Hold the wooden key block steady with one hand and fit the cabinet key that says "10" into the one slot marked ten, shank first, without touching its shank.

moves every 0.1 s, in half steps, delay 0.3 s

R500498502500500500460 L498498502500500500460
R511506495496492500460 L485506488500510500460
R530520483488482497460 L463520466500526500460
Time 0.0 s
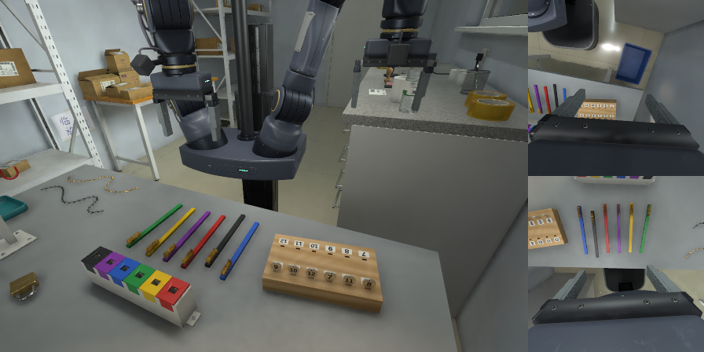C530 R459551382500600500405500531110e429480453 L563540386500600500595500469110e548475463

R549534469482472496500 L441534444500540500460
R562542462478464496460 L427542430500550500460
R566544461477462494460 L423546424498554500460
R568546461477462494460 L423548424498556500460
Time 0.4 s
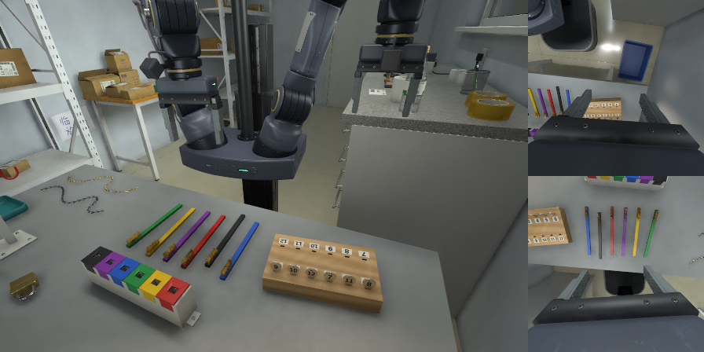C530 R463554379501600495403503523092e430481452 L558543381500600500590500457080e548475460

R568548461477460494460 L421552424498558500470
R566550463477460494460 L423554426500556500500
R564552464475460493500 L425556428500554500500
R562554464475460493500 L429558428498554502500
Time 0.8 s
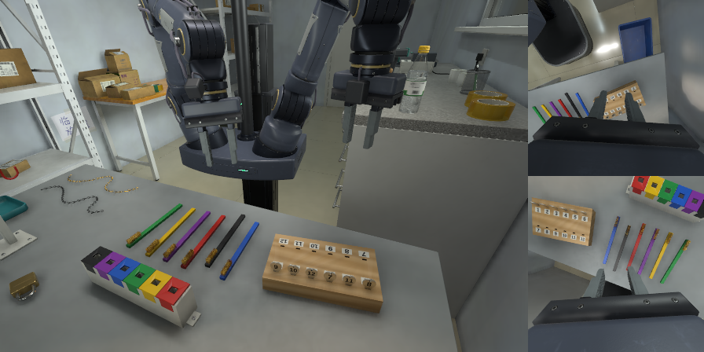C530 R478564370509598480400508494034e435484448 L542554364500600500566500425025e549477443

R562558466475460493500 L427564428498556502500
R555560470477462494500 L433566433498554500500
R551564473477462494500 L436574437498556500500
R547570475474460495500 L440584440498556500500
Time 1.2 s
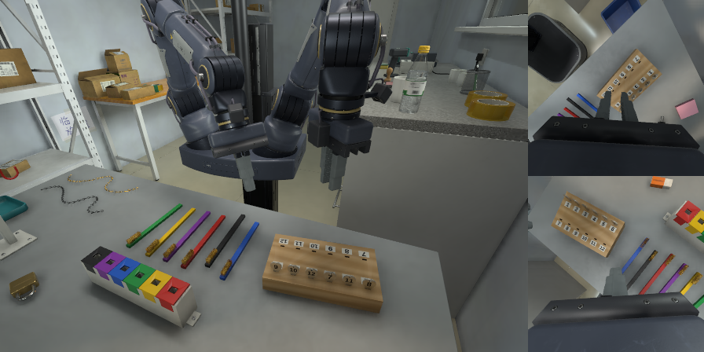C530 R492576362521593468407508464000e438490441 L527567348500600501530501405017e547484423

R538566480478464496500 L453582453498550500500
R525556489483470494500 L467572468498542500500
R513536495486482495500 L482546484498526502500
R504514500494492497500 L494518495
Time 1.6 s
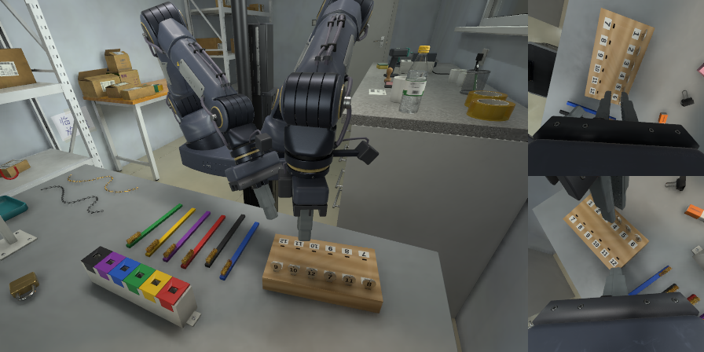C530 R503591356534586461422503438000e440498432 L513584334500600501490501401017e541496404

L500500502498502500500
hold
L500498502
hold
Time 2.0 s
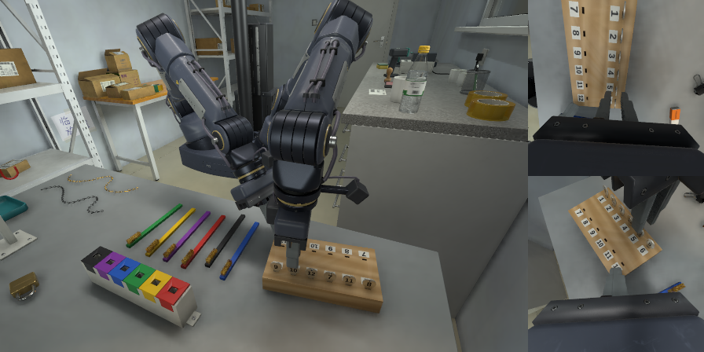C530 R506597354541582460430500429000e438505426 L510592331500600500474500403017e539503397

hold
R498496504 L500496504
hold
hold
L500498502
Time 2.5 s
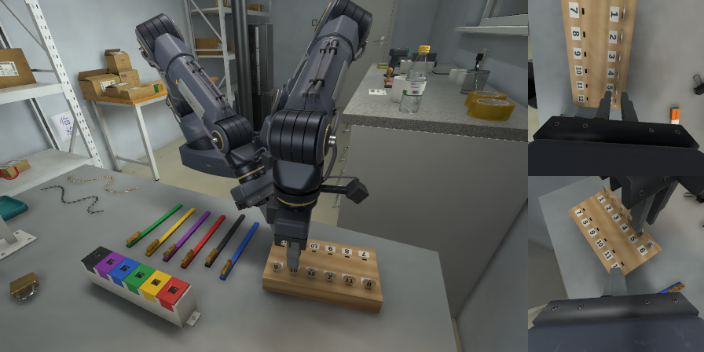C530 R506597354541582460430500429000e438505426 L510592331500600500474500403017e539502397

hold
R500502502
R500514500
R498522500
R498520500
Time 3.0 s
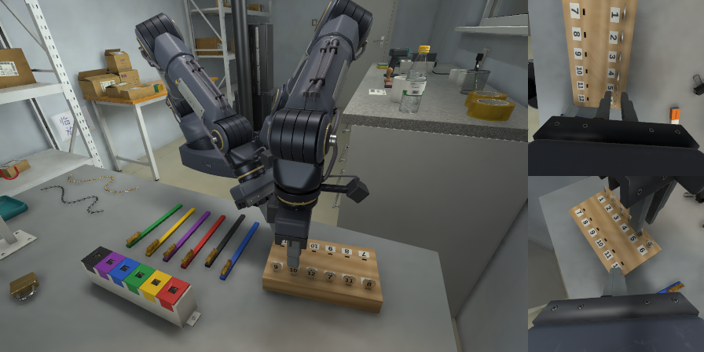C530 R506597355541582460429500429000e438504426 L511592331500600500474500403017e539502398

R500512502
hold
hold
L498520498
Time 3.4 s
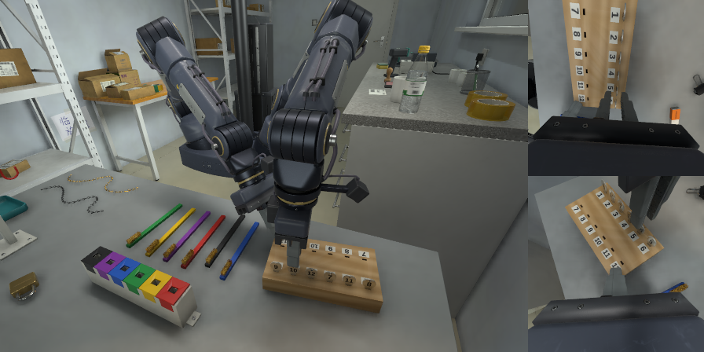C530 R506600354541582459429500429000e438506425 L510592331500600500474500403017e539502398

R500512502 L498538498502498500500
L500536498
R500510502 L500520500500500500500
L498508502
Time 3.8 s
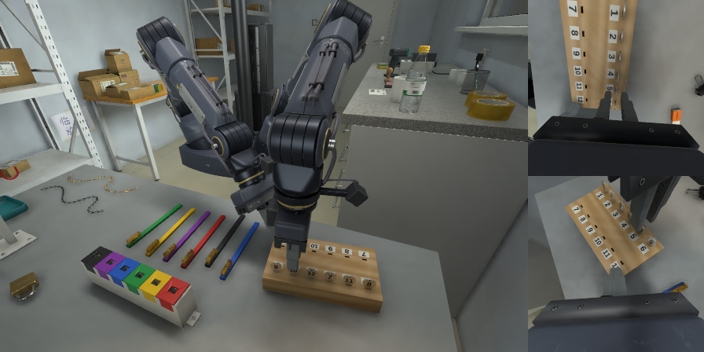C530 R506600354541581459429500429000e438506425 L510595331500600500474500403017e539503397

R500508502
hold
L500498502500500500483
hold
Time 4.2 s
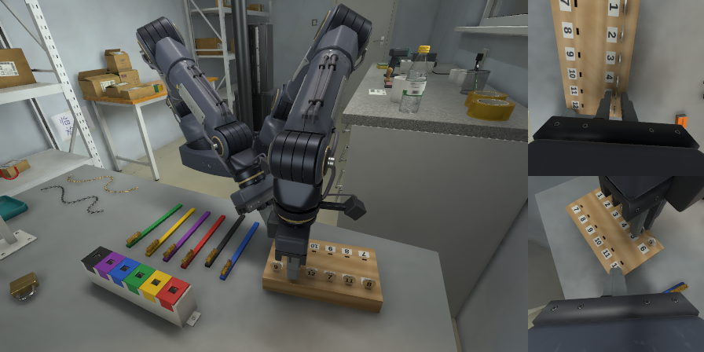C530 R506600354541581459429500429000e438506425 L510599330500600501474501403017e539506395

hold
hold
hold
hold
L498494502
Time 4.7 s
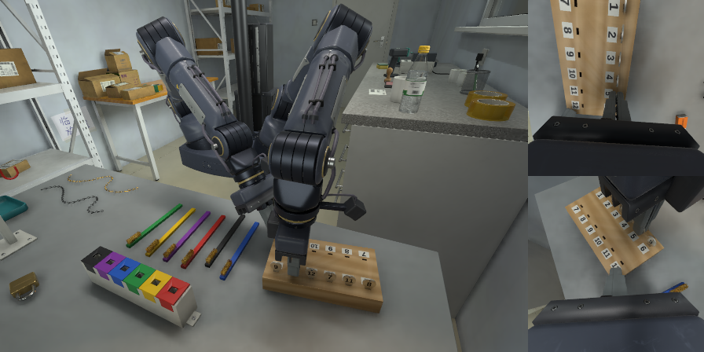C530 R506600354541582459429500429000e438506425 L510599330500600501474501403001e539506395

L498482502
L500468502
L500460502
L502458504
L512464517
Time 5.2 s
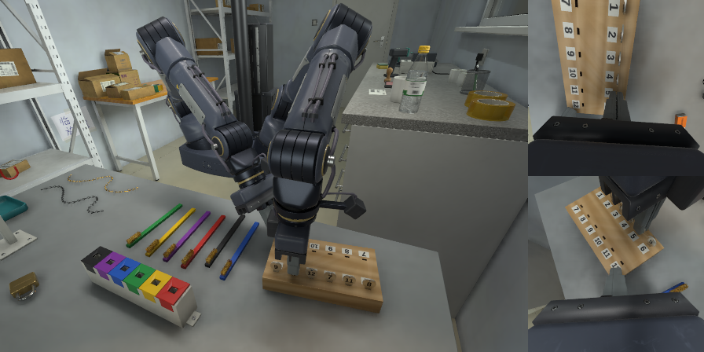C530 R506600354541582459429500429000e438506425 L510598330500600501474501403001e539505395

L527470531
L541482548
L546492557
L543504551
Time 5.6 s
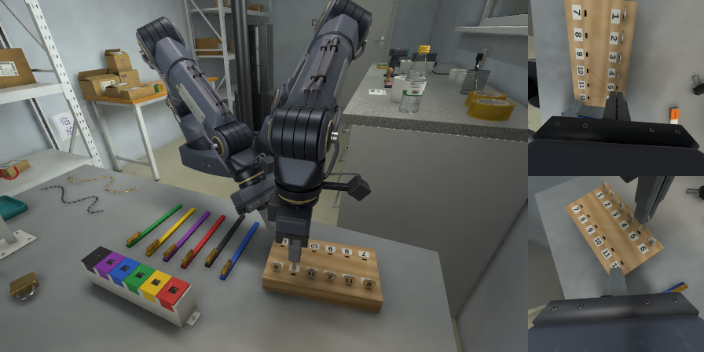C530 R506600354541582459429500429000e438506425 L511590331500600500474500403001e540501398

R500510504 L532512538
L516516520
L503514506
L500510502
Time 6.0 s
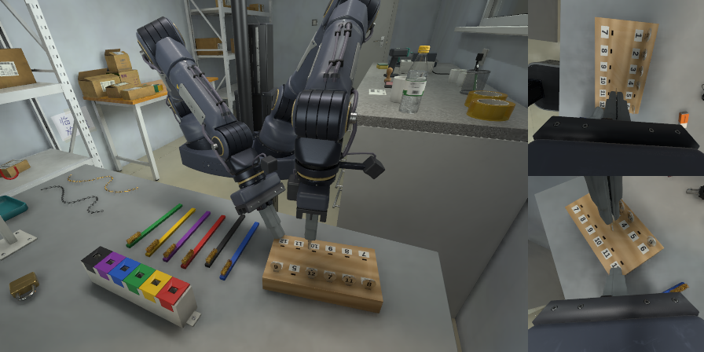C530 R506600354541582459429500429000e438506425 L520588342500600500474500403001e546495407

hold
hold
hold
hold
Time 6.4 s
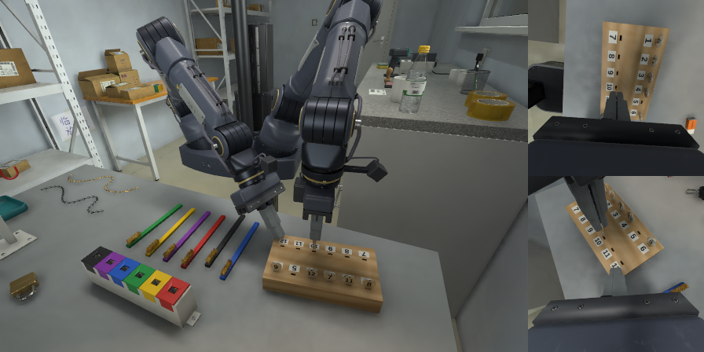C530 R506600354541581459429500429000e438506425 L523591344500600501474501403001e547494408

hold
L496496502
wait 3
L500500502
L500504502
